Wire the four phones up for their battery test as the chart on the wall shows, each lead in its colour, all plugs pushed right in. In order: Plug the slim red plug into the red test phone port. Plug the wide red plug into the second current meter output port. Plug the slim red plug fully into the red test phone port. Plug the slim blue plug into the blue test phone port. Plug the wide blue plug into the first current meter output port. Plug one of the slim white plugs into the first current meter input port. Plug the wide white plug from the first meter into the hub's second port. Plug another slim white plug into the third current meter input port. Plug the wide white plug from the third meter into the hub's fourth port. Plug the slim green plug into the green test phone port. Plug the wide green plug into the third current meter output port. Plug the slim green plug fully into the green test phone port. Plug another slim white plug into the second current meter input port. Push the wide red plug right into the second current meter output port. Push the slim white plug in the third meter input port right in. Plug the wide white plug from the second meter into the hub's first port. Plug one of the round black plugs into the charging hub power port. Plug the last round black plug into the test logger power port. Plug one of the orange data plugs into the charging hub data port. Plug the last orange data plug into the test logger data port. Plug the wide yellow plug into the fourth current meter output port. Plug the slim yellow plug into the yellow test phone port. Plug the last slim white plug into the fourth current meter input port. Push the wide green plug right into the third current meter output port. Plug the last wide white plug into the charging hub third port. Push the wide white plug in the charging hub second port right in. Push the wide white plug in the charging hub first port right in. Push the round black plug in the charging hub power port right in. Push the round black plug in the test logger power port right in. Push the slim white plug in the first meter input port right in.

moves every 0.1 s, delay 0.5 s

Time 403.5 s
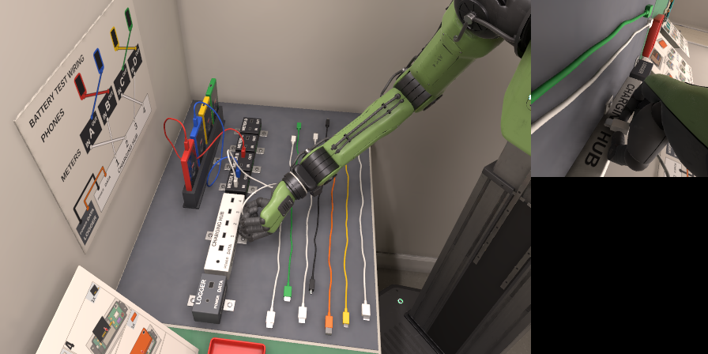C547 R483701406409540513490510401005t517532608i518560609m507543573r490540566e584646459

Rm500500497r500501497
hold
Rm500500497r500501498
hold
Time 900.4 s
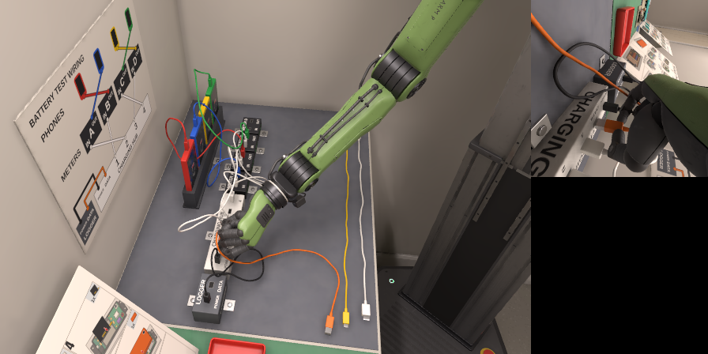C547 R472691388411546504495498400003t518534606i520558608m507545562r490544555e566628445

hold
R500500501494500501500
R500500501489500502500
R500501501492500501500
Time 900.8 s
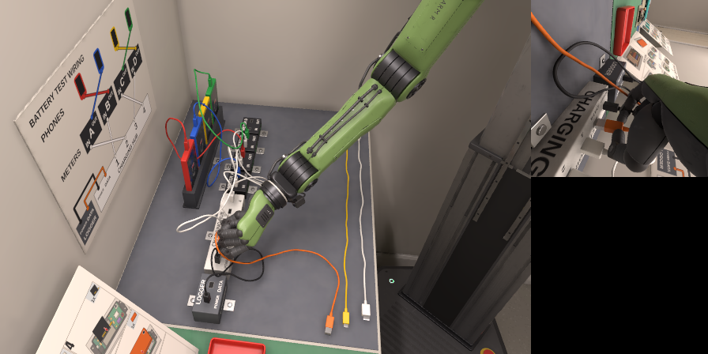C547 R472691388411546504495498400003t518534606i520558608m507545562r490544555e566628444

Rt501512494i501488493
R500502500t501514492i501486491
Rt502516491i501484490
R500502500t502518489i500482488
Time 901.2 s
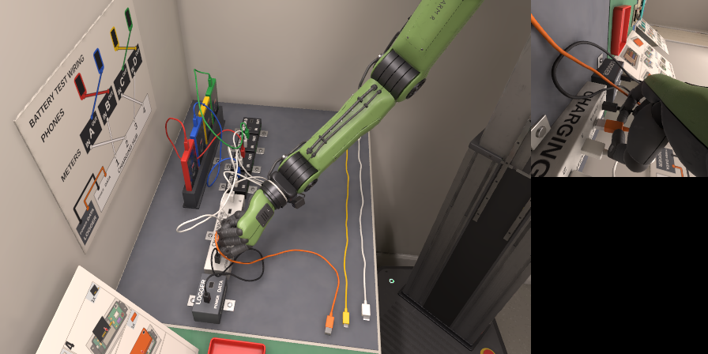C547 R472691388411545501495492400003t518534606i520558608m507545562r490544555e566628444

R500502500t503520488i502481487
Rt504521487i504479485
R501501501
R501502500
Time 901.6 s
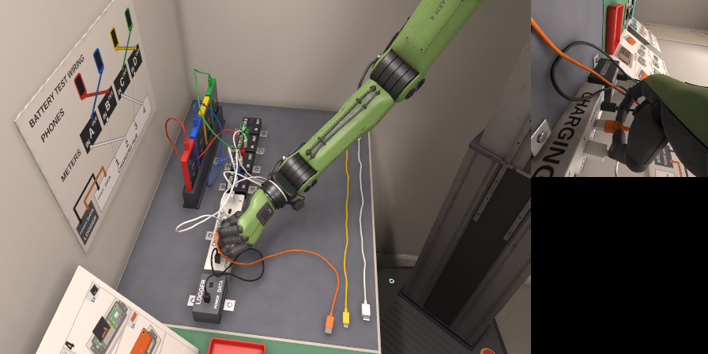C547 R472691388411545499495488401002t517534606i521558608m507545562r490544555e565628444

hold
hold
R500501501
R500502501
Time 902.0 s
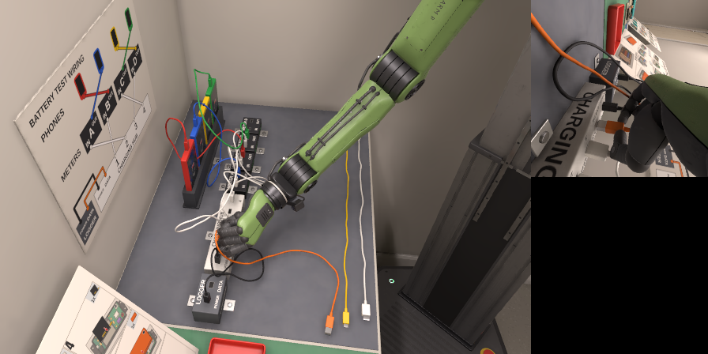C547 R472692388411545499494488401003t516534606i519558609m507545562r490544555e565628443

hold
hold
hold
R501501500501499502500
R501501500502498503500
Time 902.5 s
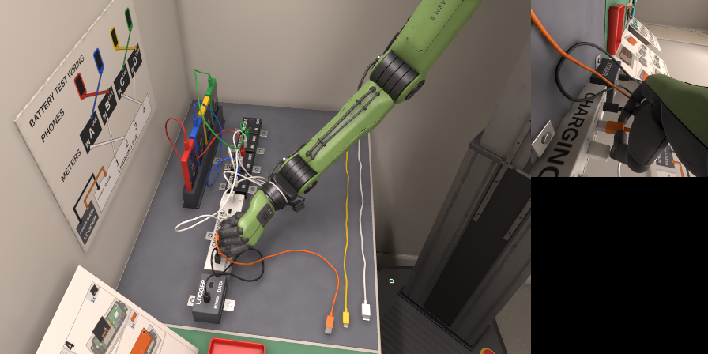C547 R472692388411545499494488401003t515534606i518558609m507545562r490544555e565628443

R502501499502498504500
R502501498502498503500
R502502498502499502500
Rt504520488i504480486
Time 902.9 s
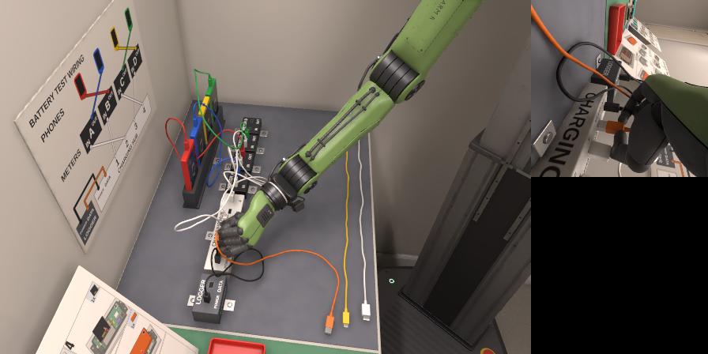C547 R472693388410544499495488401003t515534606i518558609m507545562r490544555e565628443

Rt504517491i504483489
R501502500t504519489i504481487
Rt504521488i504480486
R500503500t505521487i505479485
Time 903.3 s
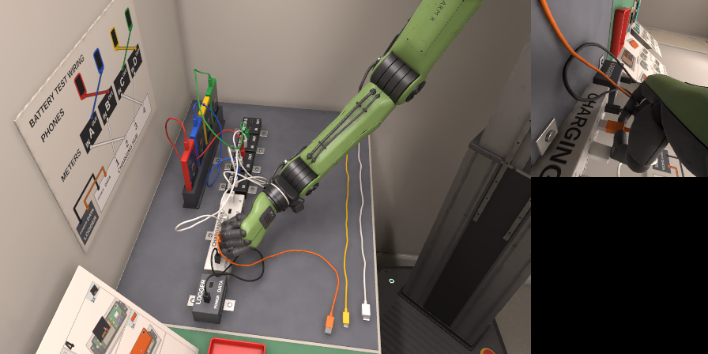C547 R473693387408540499497491400003t516534606i518558609m507545562r490544555e565628442

hold
hold
R501504500
hold
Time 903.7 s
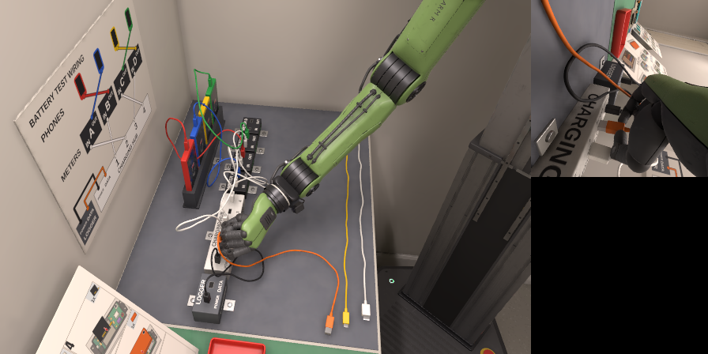C547 R473693387408539499498491400003t515534606i518558609m507545562r490544555e565628442

hold
hold
R500503500
hold
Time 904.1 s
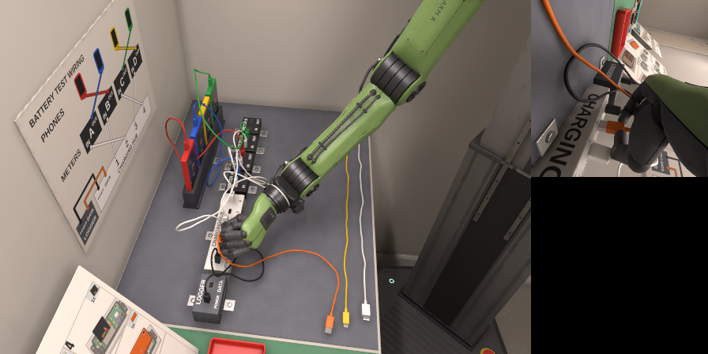C547 R473693387408539499498491400003t515534606i518558609m507545562r490544555e565628442

R500504500
R500504501
R500504501
R500505501500500500500
hold
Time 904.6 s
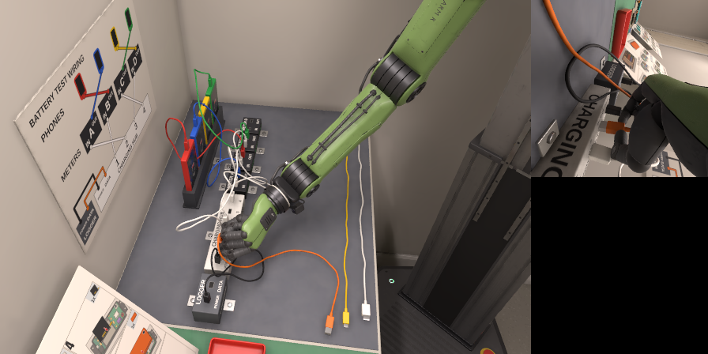C547 R473693387408539499498491400002t515534606i518558609m507545562r490544555e565628441

hold
R501504501
R501505502
hold
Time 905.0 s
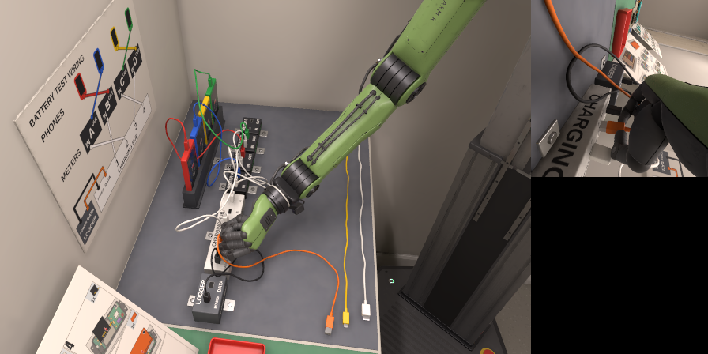C547 R473693387408539499498491400002t515534606i518558609m507545562r490544555e565628441

hold
hold
R500504501t503511495i503488493
R500503501t500499500i500499500
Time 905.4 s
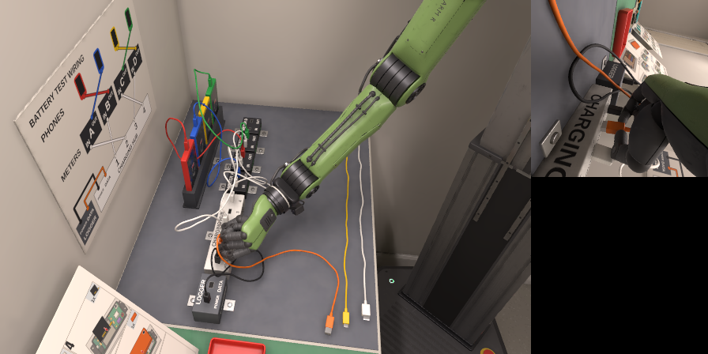C547 R473694387408539499498491400002t515534606i518558609m507545562r490544555e564628441

R500503501501500498500i499502500
R499501501501501497500t500496501i498503500
R499497500503502495500t501495501i499504500
R498494500505503493500
R497493500505503493500t500496500i499504500
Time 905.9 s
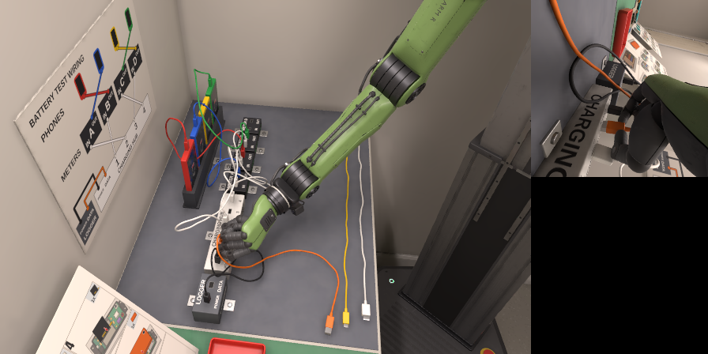C547 R473694387408539499498491400002t515534606i519558609m507545562r490544555e564628440

R497493500504503494500
R498494499502502496500
Rt499500500
Rt500502500m500499503r500499503
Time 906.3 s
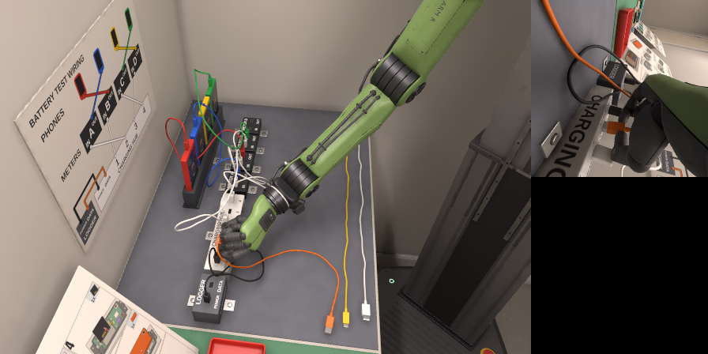C547 R473694387410543501496493400006t515532606i518561609m507545562r490544555e565628442

Rt501502500i500500499m500498507r500499505
Rt502502500m500499508r500499505
Rt502502500i500499498m500499507r500499505
Rt502502500m500500505r500499505
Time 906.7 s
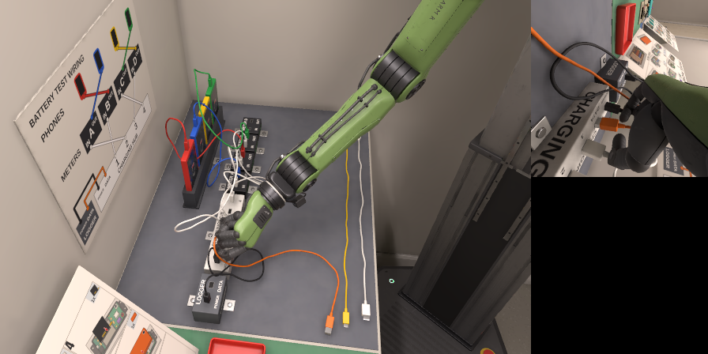C547 R472692387414551507491500400011t515528606i517564609m507545562r490544555e565628444

Rt502502500m500500504r500499504
Rr500499503
Rr500499502
hold
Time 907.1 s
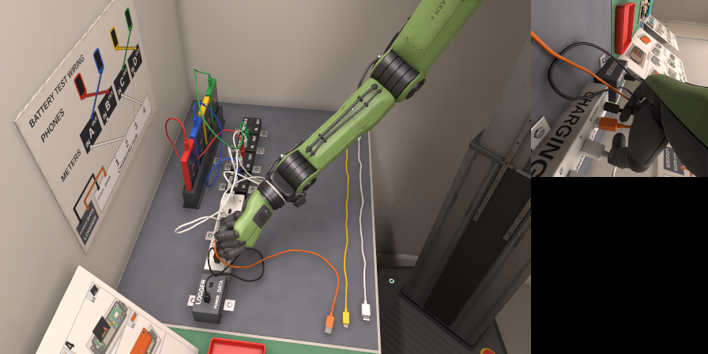C547 R472692387414551507491500400009t516529606i518564608m507543568r490543560e565628444

hold
Rt500501499i500499500
Rm499500501
Ri500499501
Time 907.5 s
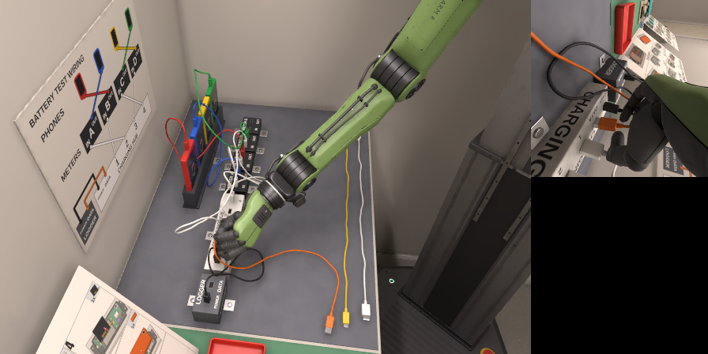C547 R472691387414551507491500400007t518531607i518563607m507543574r490541565e565628444

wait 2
Rm500501500
Rt500500501
hold
Rt500499500
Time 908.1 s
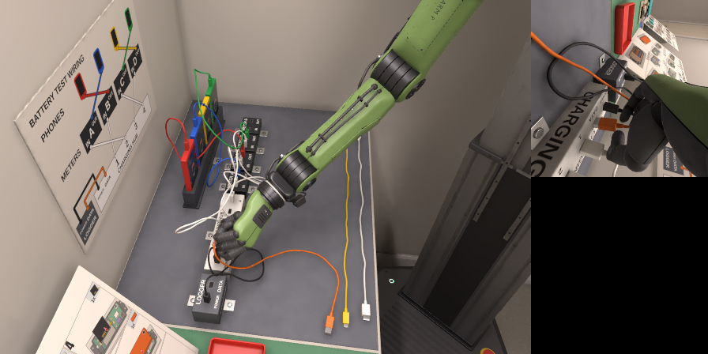C547 R472691387414551507491500400006t518532606i518563607m506543574r490540566e565628444

Rt499499500
Ri500499499
hold
hold
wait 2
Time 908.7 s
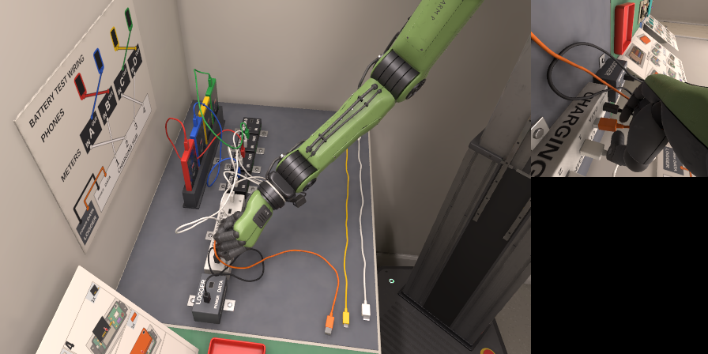C547 R472691387414551507491500400007t518531606i518563608m506544574r490540566e565628444

hold
hold
hold
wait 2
Ri499500500
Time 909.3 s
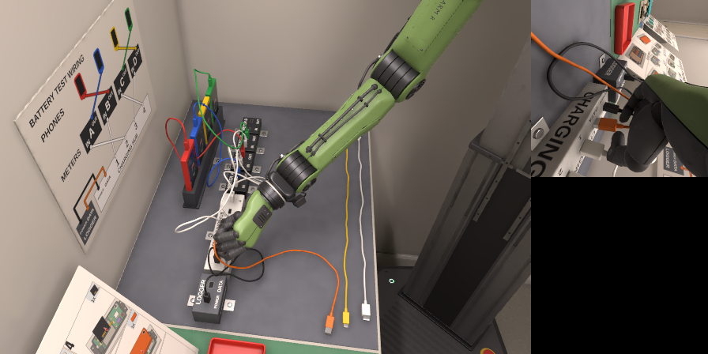C547 R472691387414551507491500400007t518531606i518563608m506544574r490540566e565628444

hold
hold
R501500499
R501499498
R501499498
R501500499i500499500
Ri500499500
Ri500499500
Ri500501500
Rt500505500i501495500
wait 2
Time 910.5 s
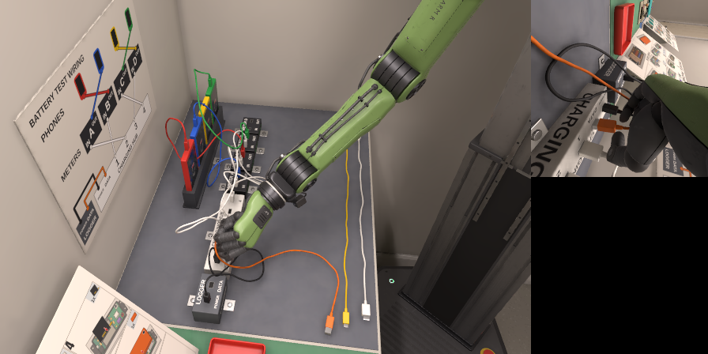C547 R472691387414551507491500400008t517530607i518563608m506544574r490540566e566628444

Ri500495500
Rt500497500i500495500
Ri500499500
Rt501504497i501495497m500500499r500500499
Rt501509496i501492495m500500497r500500497
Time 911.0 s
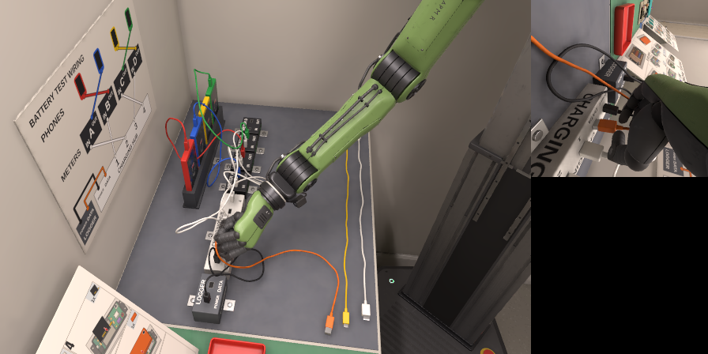C547 R472691387414551507491500400003t517533607i518560608m506544574r490540566e566628444

Rt501512494i502490494
Rm500500497r500500497
Rt501512494i502489493m500500497r500500497
R500500501m500500497
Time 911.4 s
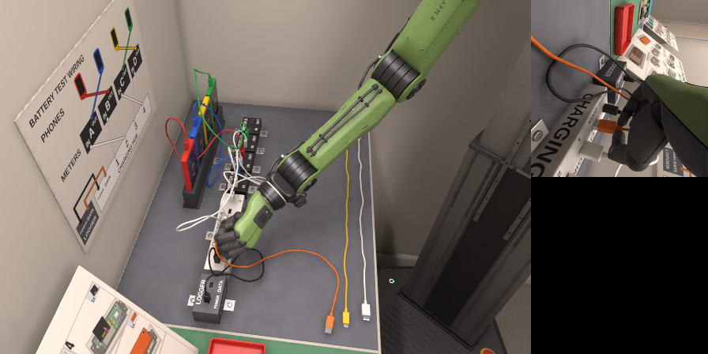C547 R472691387414551507491500400002t517532607i519556609m506544574r490540566e566628444

Rm500500497r500500497
hold
Rm500500497r500501497
hold
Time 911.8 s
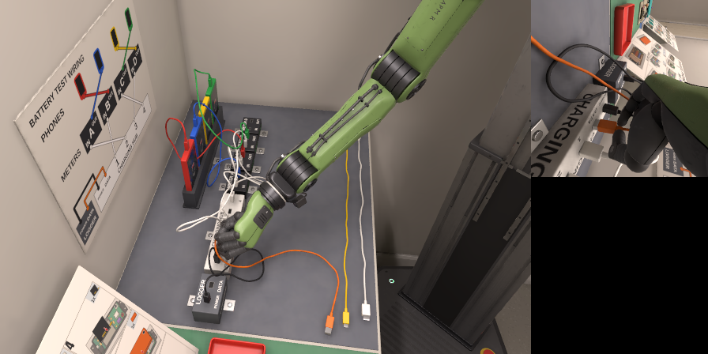C547 R472691387414551507491500400001t517534607i519556608m506544571r490540563e566628444

R500499499m500500497r500501498
R501498499
Rm500501498r500501498
hold
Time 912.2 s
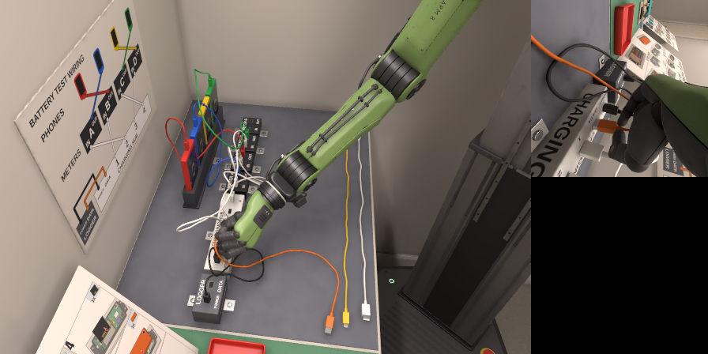C547 R472691387414551507491499400001t517534607i518556608m506544567r490541559e566628444

R500498499
hold
hold
Rt502510495i502492496m500500499r500501500
hold
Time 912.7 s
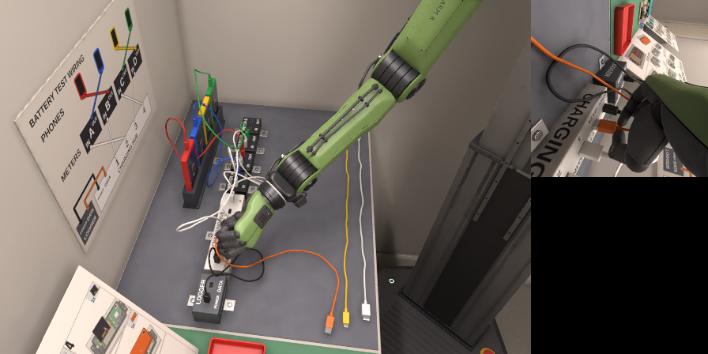C547 R472691387414551507491500400001t517534607i518556608m506544564r490542557e566628444

R501500500t501510495i500491495
hold
hold
R500501501t501508496i497495498
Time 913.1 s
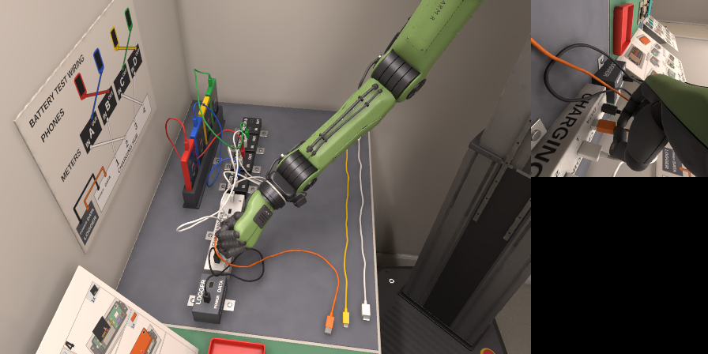C547 R472691387414551507491500400000t517537606i519553606m506545563r490542556e566628444

R500501502
R500501502
R500501501t502510495i498494497
hold
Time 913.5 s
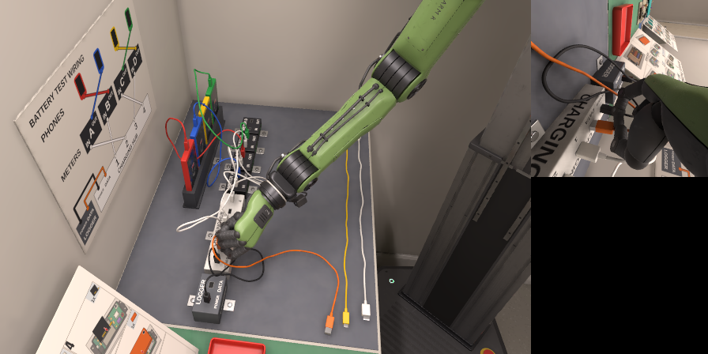C547 R472691386414551507491500400000t517540604i523549605m506545562r490543556e566628444

Rt502509496
Rt502504498i500497498m500501498r500501498
Rt502502499i501499499
R500500499499500500500t502499500i500503500m500500502r500499502
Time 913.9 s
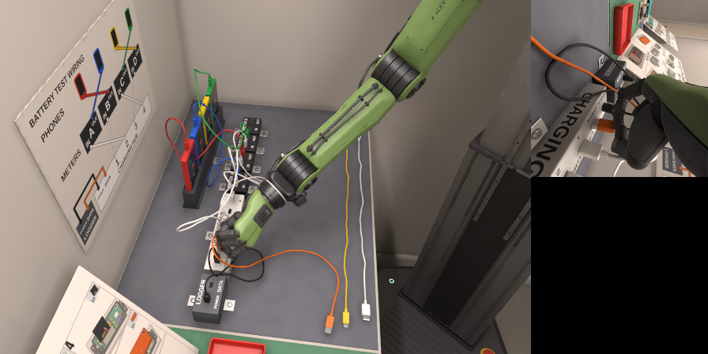C547 R472691387414551507491500400000t517540605i523548606m506545562r490543556e566628444

Rt501494500i499509501m500498510r500497506
R499499499498500500500t501492501i499511501m500498512r500497510
R498499499i499509501r500499507
R497500499498500501500m500499504r500499506
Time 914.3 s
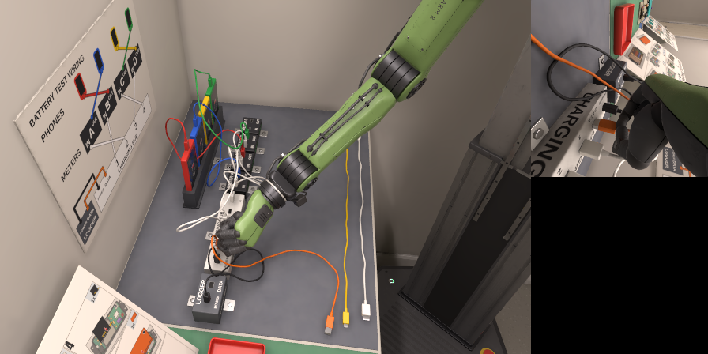C547 R472691387414551507491500400000t515540605i519550607m506546561r490544555e566628444

R497500500t500499500m500500502
R497500500498500500500i499500500
R496500500
R497500500499500500500t501501500i499499500
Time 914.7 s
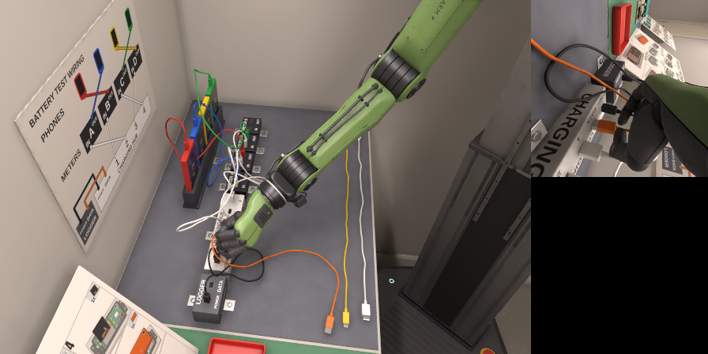C547 R472691387414551506491497400002t517534606i519559608m506544571r490541562e566628444

hold
hold
Rt501503500i500497500
Rt501505500i501495500
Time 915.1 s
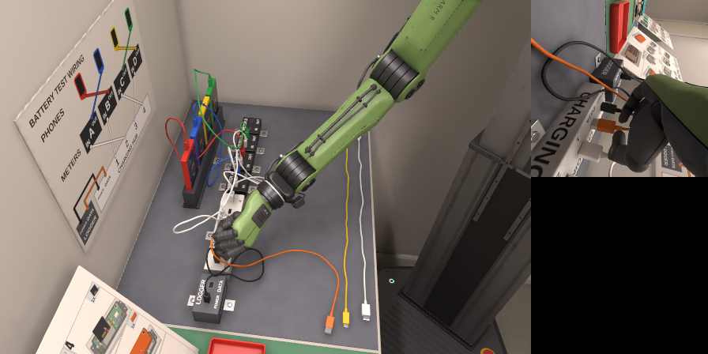C547 R471691387414550505491495401005t517532606i518561608m506543574r490540566e565628444

hold
Rt500502500i500495500
Rt500498500i500495500
Ri501494499
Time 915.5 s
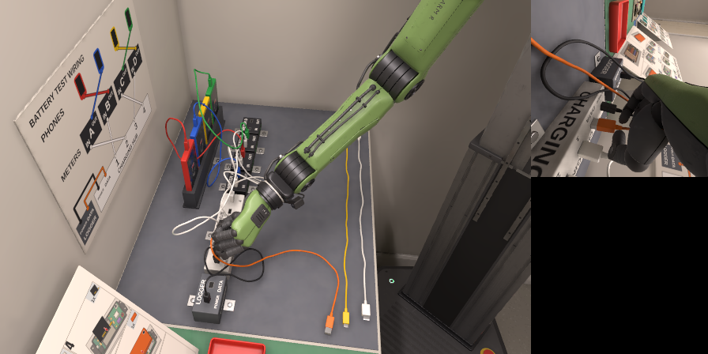C547 R471691387414550505491495401004t517533606i518561608m506543574r490540566e565628443

R499500500500500500500t500503498i501496497
Rt501509496i502493495m500500497r500500497
Rt501513493i502490493
Rm500500497r500500497
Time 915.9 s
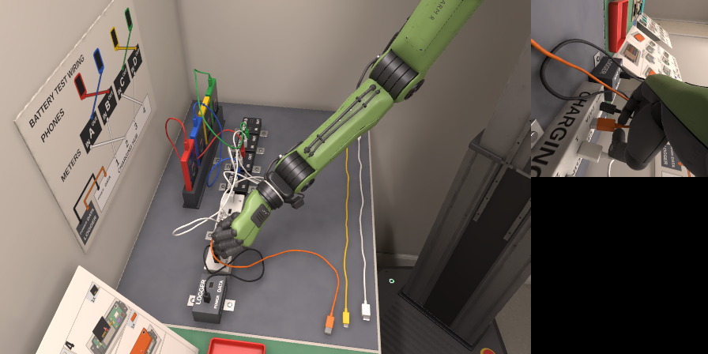C547 R471691387414550505491494401000t518535607i518557609m506543574r490540566e564628443

Rt501512494m500500497r500500497
Rm500500497r500500497
Rm500500497
Rm500500497r500501497
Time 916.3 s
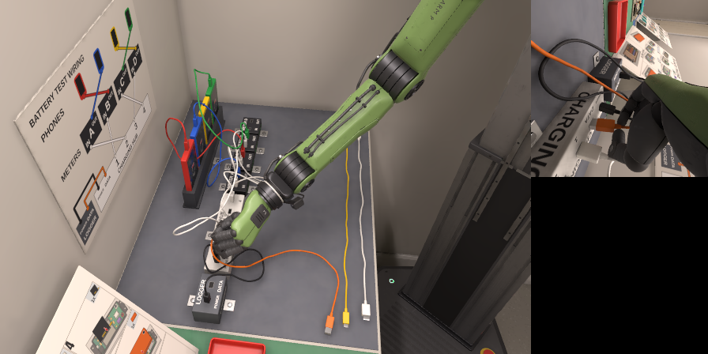C547 R471691386414550505491494401000t518534607i519555608m506544572r490540564e564628443

hold
R500501501m500500497r500501497
R501500501501500500500
R501500502502500500500
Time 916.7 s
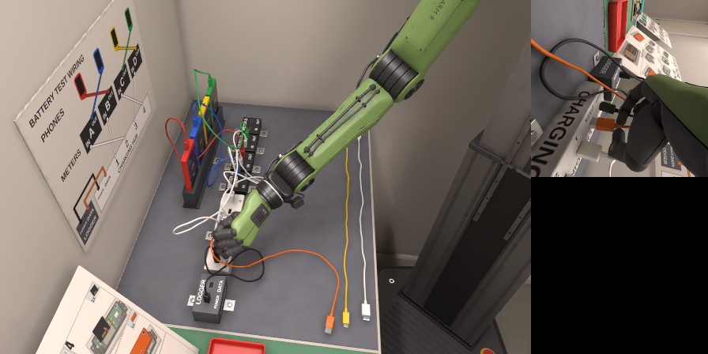C547 R471691387414550505491494401000t518535607i521555607m506544568r490540560e564628444

R501500502502500500500i500490494m500501498r500501499
R502500502502500500500
R502500502
R502501502501500500500
hold
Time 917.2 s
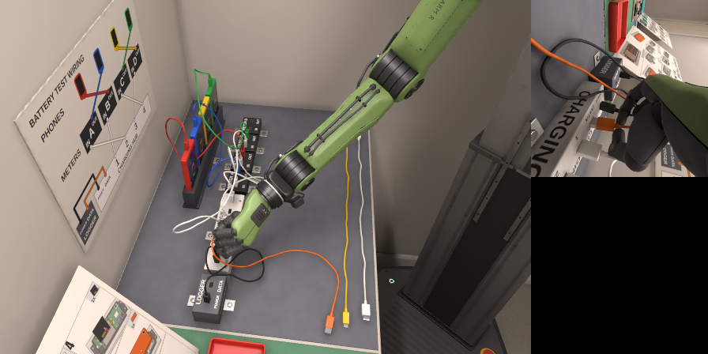C547 R471691387414550506491495401000t518535607i521555607m506544565r490541557e565628444

hold
hold
hold
R501503501
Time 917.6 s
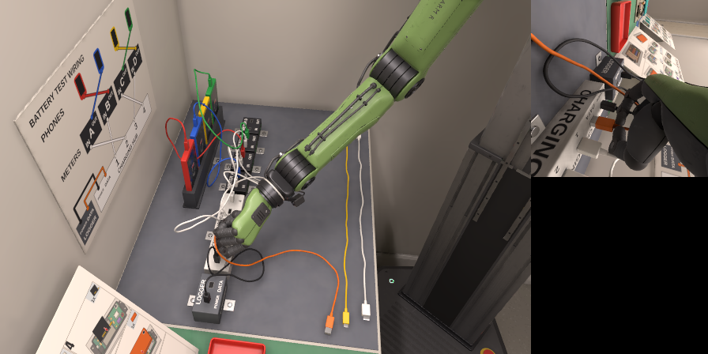C547 R471690388414550506491497400000t519537606i522553607m506545563r490542556e565628445

R501504502
R501505503
R501506503
R501507503
R502508504
R502509504
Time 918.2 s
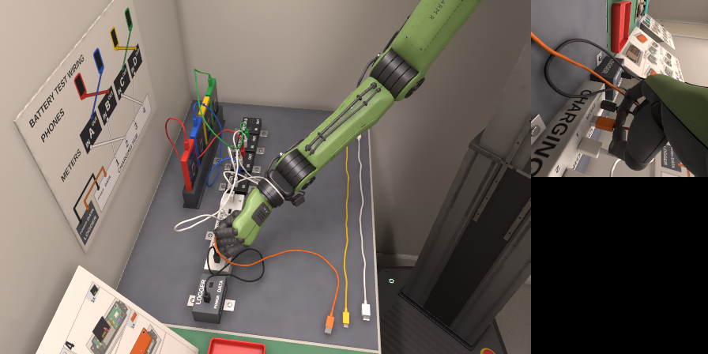C547 R471691388414550506491497400000t519538606i522554607m506545563r490542556e565628445

R502509505
R502510505
R502511505
R502512505
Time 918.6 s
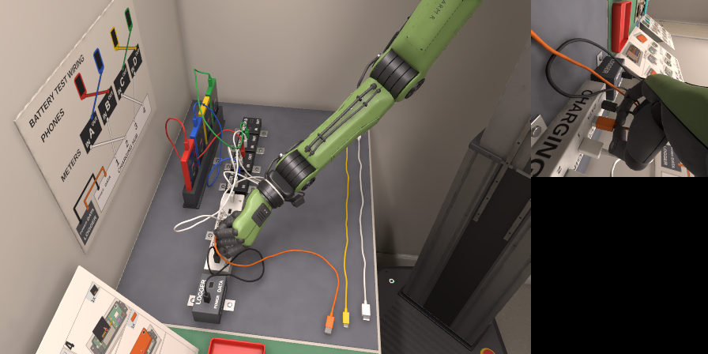C547 R471691388414550506491497400000t519538605i522554607m506545563r490542556e565628444

hold
R502511506
hold
hold
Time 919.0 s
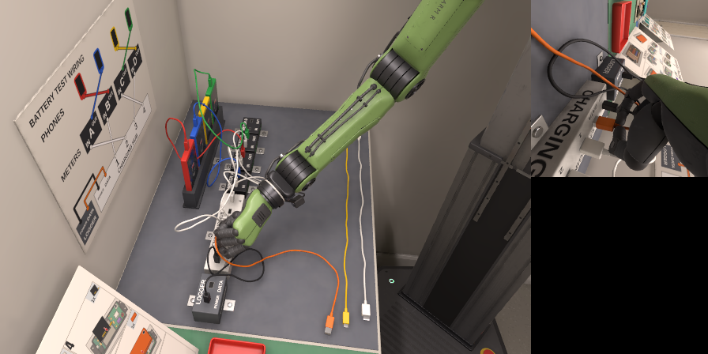C547 R471691388413549506491496400000t518538605i522554607m506545563r490542556e565628444

hold
hold
R502509505
R502510505
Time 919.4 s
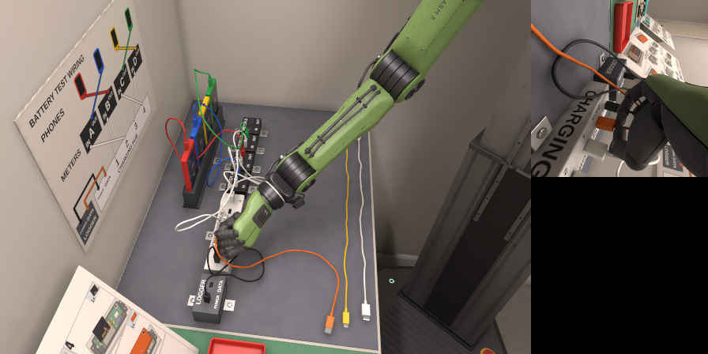C547 R471692388413550506491496400000t518538605i522554607m506545563r490542556e565628443

R502511505
hold
R502511506
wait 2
R501508504t500508496i499491495m500500501r500501500
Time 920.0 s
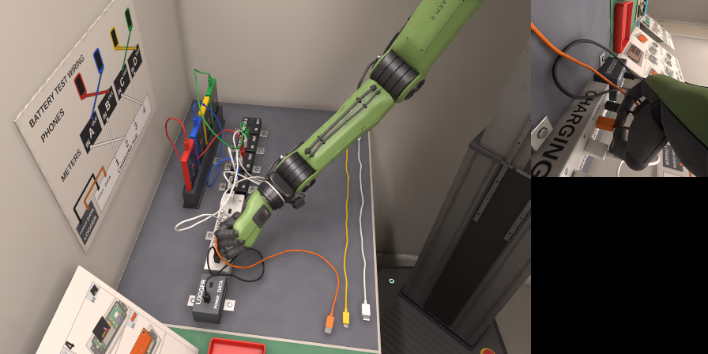C547 R471692388413550506491496400000t518538605i522554607m506545563r490542556e564628443

R500504502t500504498i499495497m500499505r500499504
R500502500t499498500i497503500m500501507r500499505
R501499499t499496501i497506501m500499509r500497507
R504498499i498506501m500500507r500499507
R507497498500499500500t500496501m500499504
R511497498t500497501m500500502
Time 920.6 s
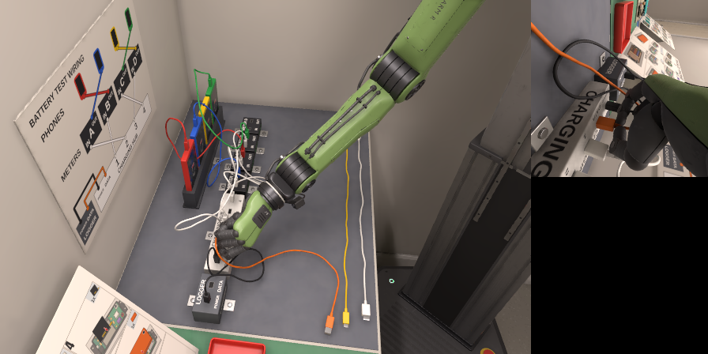C547 R471693388414550506491497400000t518538605i521554607m506545563r490543556e564628443

R512497498500499499500t500499500
R509498499t500501500
hold
hold
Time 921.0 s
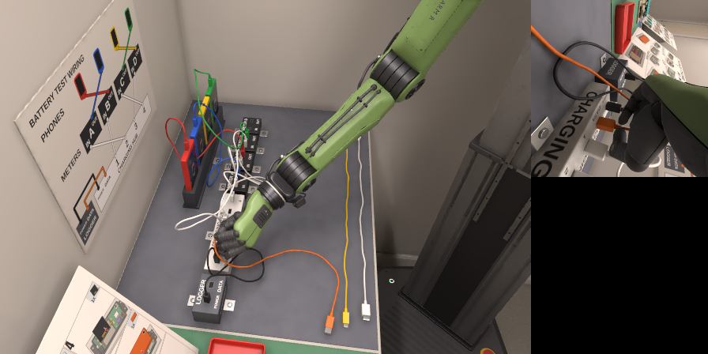C547 R472692388414551506491498400001t517535606i518559608m506544573r490540565e565628444

hold
R510499497497500498500t500492501i499507500
R519496493493502495500
R518494489488506489500i499506500
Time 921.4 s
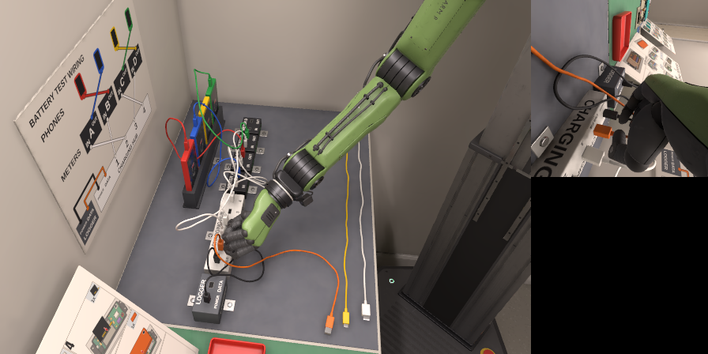C547 R476691387415552505492498400003t517534606i518560608m506544574r490540566e569628446

R512492486485510484500t500497499
R509492483484512482500t500499499
R510492481484512482500
R514491479483512482500
